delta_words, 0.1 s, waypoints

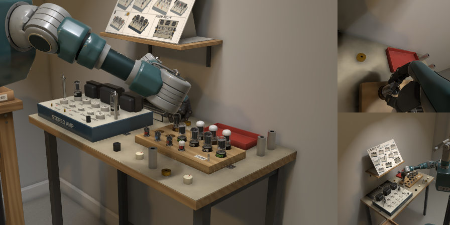R 32 493 1453, 0 100 -1, 99 0 15, 21, tips 15 28 124, 24 64 126, 6 64 125, -9 40 60, -21 39 54. Base. Camera 1361, 0 31 95, 100 -1 0

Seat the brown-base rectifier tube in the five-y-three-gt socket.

R right 0 ccw 1 close 15t502523492i498487496m500489495r500500499l500500499 B500501500
